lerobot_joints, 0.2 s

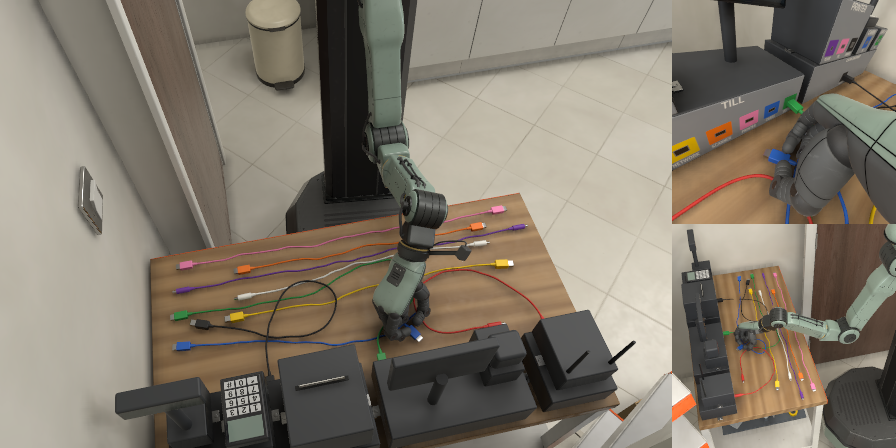R joints -5 17 104 -20 -83 62, 708 4 6, 33 24 -91, 59 -81 0, 3, tips 22 40 128, 24 72 130, 8 52 89, -14 48 80. Torso joints 573. Base. Camera 1149 -178 1108, -55 4 -84, 9 100 -2
{"j1.pos": -4.6, "j2.pos": 17.4, "j3.pos": 104.4, "j4.pos": -20.1, "j5.pos": -83.2, "j6.pos": 61.8, "grip.pos": 3, "thumb_x.pos": 22.0, "thumb_y.pos": 39.6, "thumb_z.pos": 128.3, "index_x.pos": 24.2, "index_y.pos": 71.7, "index_z.pos": 129.6, "middle_x.pos": 8.2, "middle_y.pos": 52.5, "middle_z.pos": 89.4, "ring_x.pos": -13.8, "ring_y.pos": 48.2, "ring_z.pos": 80.2, "t1.pos": 573.2, "forward.pos": 0.0, "left.pos": 0.0, "turn_left.pos": 0.0}

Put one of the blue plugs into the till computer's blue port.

{"j1.pos": -4.3, "j2.pos": 17.3, "j3.pos": 103.5, "j4.pos": -19.9, "j5.pos": -82.3, "j6.pos": 61.9, "grip.pos": 5, "thumb_x.pos": 22.1, "thumb_y.pos": 38.5, "thumb_z.pos": 128.3, "index_x.pos": 23.3, "index_y.pos": 75.1, "index_z.pos": 130.6, "middle_x.pos": 7.8, "middle_y.pos": 52.6, "middle_z.pos": 89.1, "ring_x.pos": -13.8, "ring_y.pos": 48.4, "ring_z.pos": 79.5, "t1.pos": 573.1, "forward.pos": 0.0, "left.pos": 0.0, "turn_left.pos": 0.0}
